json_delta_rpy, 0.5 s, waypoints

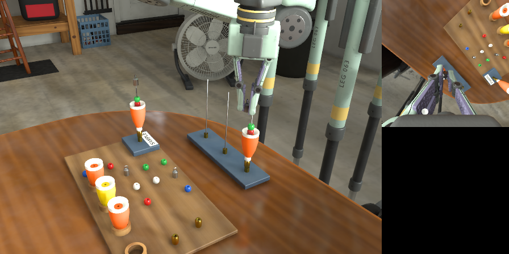R 553 200 966, 2 0 -100, 67 -74 1, 9. Base. Camera 1004 630 1258, -52 -70 -49, -80 59 1

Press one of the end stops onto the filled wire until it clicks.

{"arm": {"position": {"x": -38.3, "y": -19.8, "z": 9.7}, "rotation": {"roll": -0.4, "pitch": 0.6, "yaw": 18.6}, "grip": 0.00}, "base": {"forward": -0.6, "left": -0.2, "turn_left": 0.0}}
